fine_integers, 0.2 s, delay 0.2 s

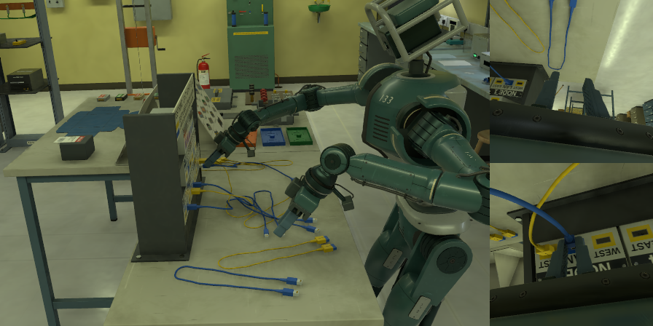R 638 -261 972, 70 -1 -71, 1 100 0, 13. L 421 370 1059, 56 -14 -82, 26 97 1, 37. Base. Camera 481 1387 1615, 2 -93 -37, -100 0 -3
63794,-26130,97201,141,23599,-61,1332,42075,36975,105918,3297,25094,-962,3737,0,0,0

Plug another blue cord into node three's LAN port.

65293,-26066,97134,135,23586,-54,0,42068,36977,105923,3296,25093,-969,3737,-12,2,-1
